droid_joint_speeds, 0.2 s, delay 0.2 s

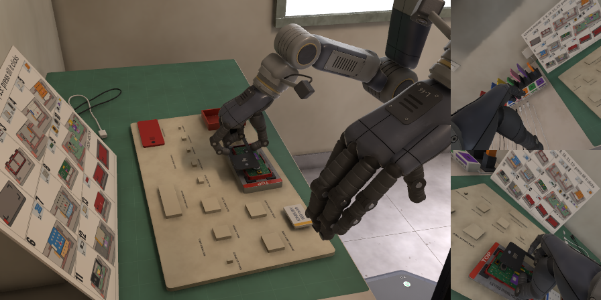R joints 22 9 -33 104 -2 -76 11, 483 -155 848, -1 0 -100, 100 1 -1, 27, tips 16 18 107, 16 76 108, 6 45 63, -10 42 57, -22 42 51. L joints 26 40 -15 114 18 -115 2, 477 261 1049, 0 0 -100, -100 0 0, 96, tips 15 12 123, 21 -106 124, 4 -106 125, -13 -107 122, -28 -104 102. Torso joints 605. Base. Camera 720 571 1350, -23 -81 -54, -96 27 0

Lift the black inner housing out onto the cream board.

[0.07, 0.65, 0.00, -0.81, 0.47, 0.29, -0.04, 0.87, 0.000, 0.000, 0.000, 0.000, 0.000, 0.000, 0.000, 0.000, 0.000, 0.000, 0.000, 0.000, 0.000, 0.000, 0.000, 0.00, -0.01, 0.00, 0.01, 0.00, 0.00, 0.00, 0.00, 0.000, 0.000, 0.000, 0.000, 0.000, 0.000, 0.000, 0.000, 0.000, 0.000, 0.000, 0.000, 0.000, 0.000, 0.000, 0.001, 0.000, 0.000, 0.00]
